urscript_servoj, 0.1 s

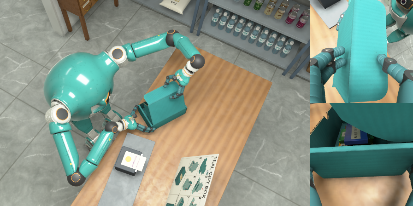R joints 82 51 -58 138 37 -49 132, 402 91 41, 33 84 -44, 93 -37 0, 126, tips 0 -86 138, 12 86 138, -12 84 140. L joints 110 84 -51 89 138 -104 28, 448 230 220, -25 -53 -81, -93 37 5, 55, tips 0 36 145, 12 -36 147, -12 -36 147. Torso joints 381. Base. Camera 803 -440 1572, -25 37 -89, 79 61 4
servoj([1.4245, 0.8939, -1.0106, 2.4056, 0.6485, -0.8533, 2.3097]) # right
rq_move(0) # right
set_thumb([0.000, -0.086, 0.138]) # right
set_index([0.012, 0.086, 0.138]) # right
set_middle([-0.012, 0.084, 0.140]) # right
servoj([1.9267, 1.4581, -0.8964, 1.5560, 2.4161, -1.8217, 0.4920]) # left
rq_move(143) # left
set_thumb([0.000, 0.036, 0.145]) # left
set_index([0.012, -0.036, 0.147]) # left
set_middle([-0.012, -0.036, 0.147]) # left
set_torso([0.381])
set_base([0.000, 0.000, 0.0000])

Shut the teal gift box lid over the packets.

servoj([1.4259, 0.8936, -1.0103, 2.4058, 0.6503, -0.8544, 2.3104]) # right
set_thumb([0.000, -0.076, 0.143]) # right
set_index([0.012, 0.079, 0.142]) # right
set_middle([-0.012, 0.074, 0.145]) # right
servoj([1.8427, 1.5238, -0.8889, 1.6520, 2.4331, -1.7676, 0.4607]) # left
rq_move(144) # left
set_index([0.012, -0.034, 0.147]) # left
